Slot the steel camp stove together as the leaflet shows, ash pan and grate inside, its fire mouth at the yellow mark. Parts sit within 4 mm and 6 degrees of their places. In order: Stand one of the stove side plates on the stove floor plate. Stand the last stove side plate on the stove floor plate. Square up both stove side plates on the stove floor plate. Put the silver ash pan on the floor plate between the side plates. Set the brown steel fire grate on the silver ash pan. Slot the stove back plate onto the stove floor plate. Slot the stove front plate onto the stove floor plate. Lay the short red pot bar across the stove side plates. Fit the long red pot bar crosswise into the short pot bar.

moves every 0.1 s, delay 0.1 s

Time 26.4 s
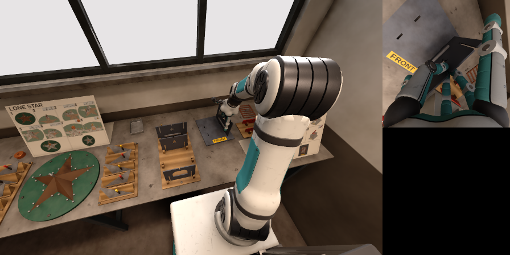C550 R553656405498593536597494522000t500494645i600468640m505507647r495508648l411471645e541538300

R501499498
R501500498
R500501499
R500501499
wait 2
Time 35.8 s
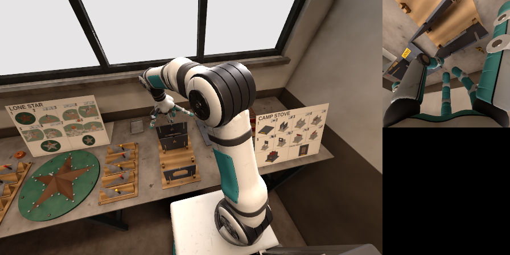C550 R472642386526596506481499598025t500479647i613464629m512517647r488517647l388464630e511544305

R495505498499498499500
R500501499
hold
hold
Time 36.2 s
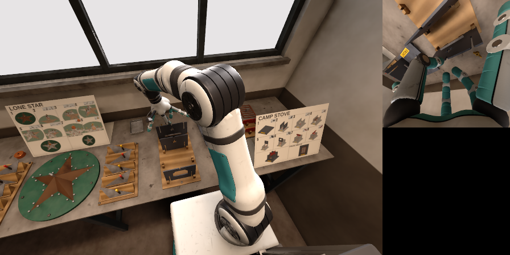C550 R470644386527596506479500598025t500479647i613464629m512517647r488517647l388464630e509545306

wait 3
R502499499
hold
R502499500
hold
hold
R502506499t500503500m498497500r502497500l499499499
R503513500t500503498m498497498r502497498l499500499
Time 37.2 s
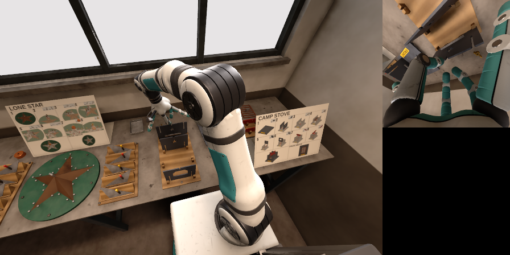C550 R470644386527596506479500598025t500479647i613464629m512517647r488517647l388464630e509545306

R504517500t500511495i496501503m494491495r506491495l501500501
R504517500t500502500i500500499m499499500r501499500l499500499
R504516500t500504498i499500501m497496498r503496498l501500500
R503513499t500510494i497501503m494492495r506492495l503501503
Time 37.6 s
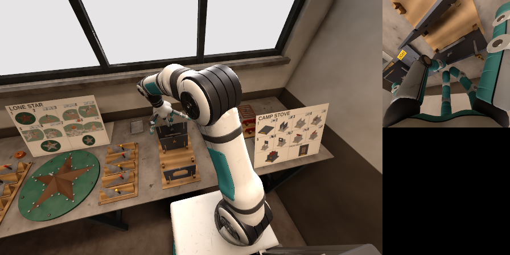C550 R471652386527596505479500598013t500486644i611464631m509512645r491512645l388464630e508547309

R502510499t500498501i502499499m501501501r499502501l498499498
R502509499t500502500i498500501m499498499r501498499l498499498
R502506500t500502500i495502504m498498499r502498499l502501501
R502501500i494502505l506502505
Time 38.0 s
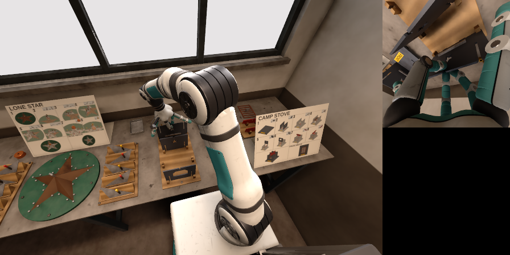C550 R472657386527596505479500598008t500488643i610464631m508509644r492510644l390464631e507548310

Rt500493504i504499497m503505503r497505503l496499496
Rt500496503m501503502r499503502l493498494
R501499499t500506497i501500499m496495497r504496497l494498495
Rt500519488i497501503m490486490r510487490l501500500
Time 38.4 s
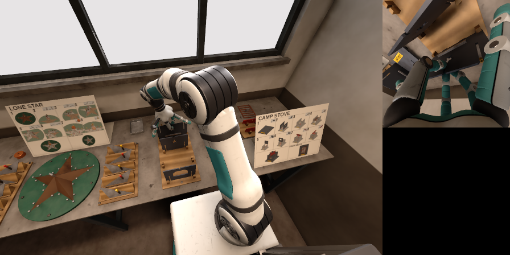C550 R472657386527596506479500598011t500486645i612464630m508511645r492511645l391465633e507547310

Rt500498502i502499498m501502502r498502502l497499497
Rt500497502i503499497m500502501r499502502
Rt500506496i500500499m495495496r504496497l501500500
Rt500518487i496501504m489486489r510487489l506502505
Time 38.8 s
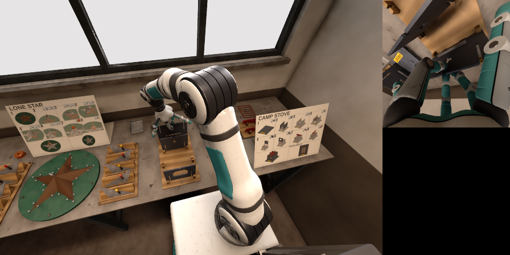C550 R472657386527596506479500598007t500489645i611464630m507509645r492510645l389464630e507547310

Rt500519486i494502505m489485488r511486488l506502505
Rt500516488i494502505l506502505
Rt500516489i494502505r510488490l506502505
R501497499i494502505l506502504
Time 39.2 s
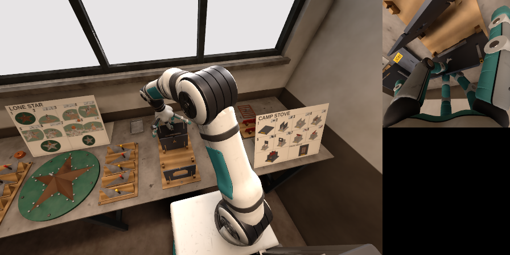C550 R472657386527596506479500598001t500493642i605466636m506507643r494507643l396466636e507548310

R501495499i494502504l506502504
R501491499i494502504l506502504
R501485499l507502504
R501482499i495502503
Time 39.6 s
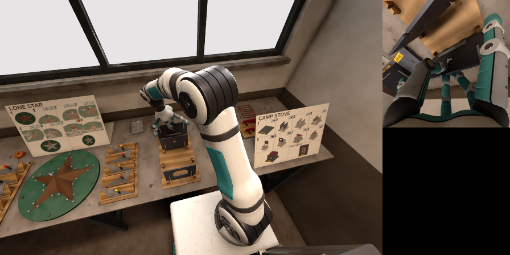C550 R472656386527596505479500598001t500493643i599468640m506507644r494507643l402468641e508547309

R501481499
R501479500i496501502l503501502
R500485500i497501501m489486488l503501502
hold
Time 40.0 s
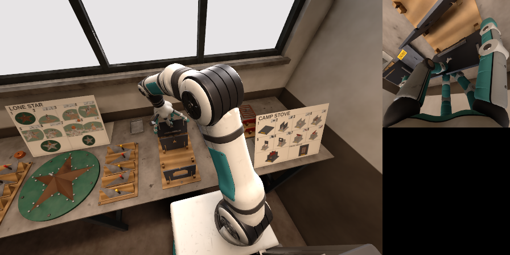C550 R472648386527596506479500598001t500493643i594470643m506507644r494508643l408470644e510545307

Ri497501501l501500500
Ri497501502
R502495499
R506489500500498500500l501501500
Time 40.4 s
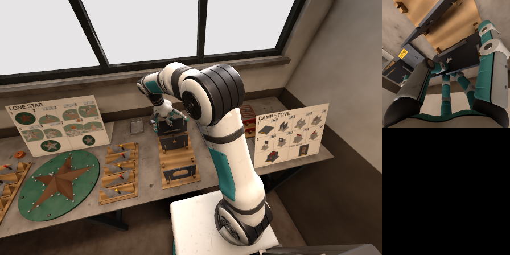C550 R472648386527596506479500598001t500493643i591471645m506507644r494508643l410470645e510545307

R511482501500495500500
R520475503501490500500
R528473505500485500500
R530476506500483500500
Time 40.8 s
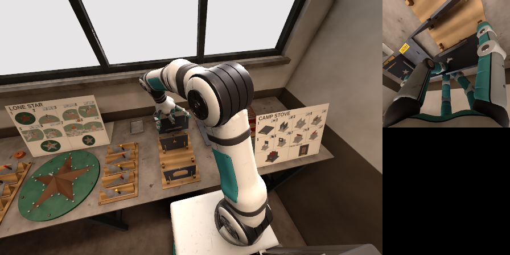C550 R479641387526596509468500595001t500493643i589471646m506507644r494507643l411471645e516541301

R528480506500483500500
R525483504500482499500
R524485504500482499500
R522487504500482500500
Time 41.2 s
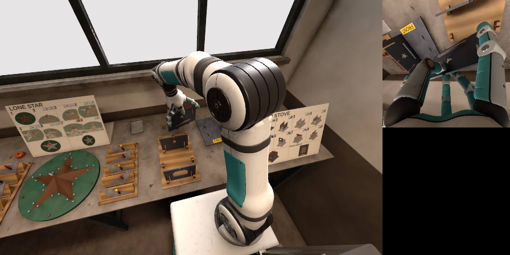C550 R490633390523596516443500582001t500493643i589471646m506507644r494507643l411471645e522537295

R521489504500483500500
R520490503500483500500
R520491503501482500500t500515489i501500499m488486487
R520492503501482500500
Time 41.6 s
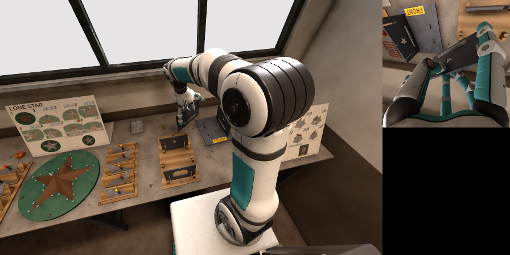C550 R499630392518596521423500564001t500493643i589471646m506507644r494507643l411471645e527535290

R520493503500482500500
R520494503500482499500i499500500
R521495503500482499500
R521498503500483500500
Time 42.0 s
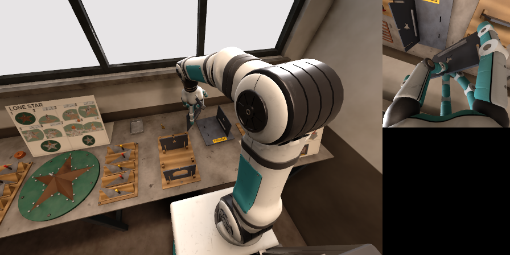C550 R507628394512596525408500540001t500493643i589471645m506507644r494507643l411471645e531534286

R522500504500483500500
R522503504500482500500
R522506504501482500500
R522512504501482500500
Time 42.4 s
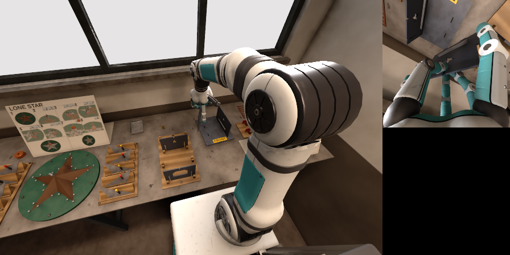C550 R516630396504596527401500514001t500493643i589471645m506507644r494507643l411471645e533533285

R520518503500482500500
R517526502500482499500
R514531502500483499500
R509531501500487500500
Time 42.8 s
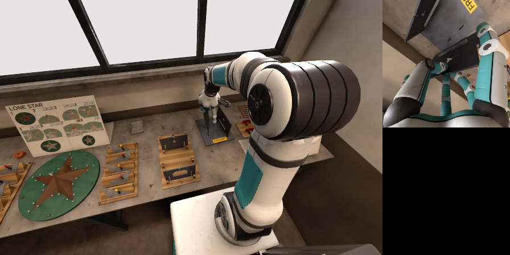C550 R523639397497596528401500489001t500493643i589471645m506507644r494507643l411471645e534534289

R504526500500491500500
R502518498500495500500
R501511498
R501504498501500500500
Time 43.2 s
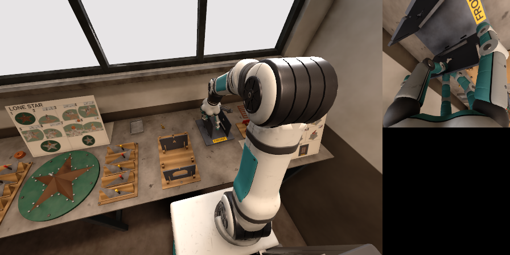C550 R525652398493596526403500474001t500493643i589471645m506507644r494507643l411471645e535536295

hold
Rt501514490m487486487
hold
hold
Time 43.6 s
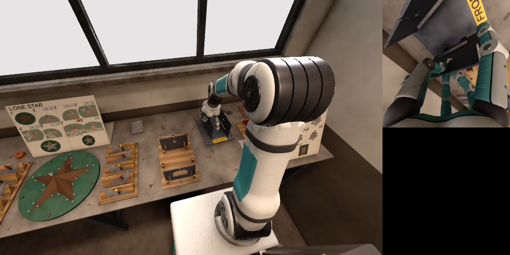C550 R525653398493596527403501474001t500493643i589471645m506507644r494507643l411471645e535536296

R501498500
R501499500
R502500499
R502499499
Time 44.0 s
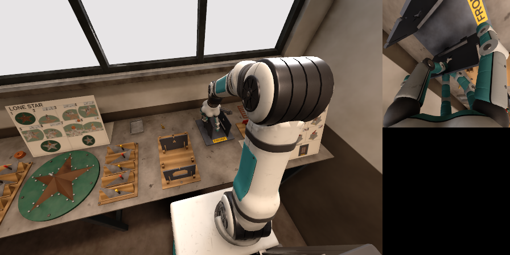C550 R525654398493596527403501474001t500493643i589471645m505507644r494507643l411471645e535536297

R501499499
hold
hold
R501498499
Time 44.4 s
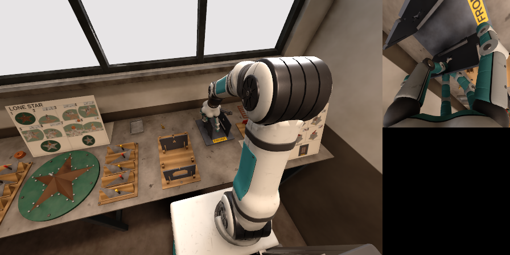C550 R525655398493596527403501474001t500493643i589471645m505507643r494507643l411471645e535537297

R501499499
R501499499
R501499498
hold
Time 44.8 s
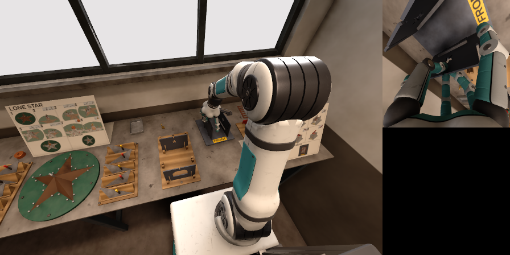C550 R525655398493596527403501474001t500493643i589471645m505507643r494507643l411471645e535537297

R501500499
R501501499
R500501499
R500502499
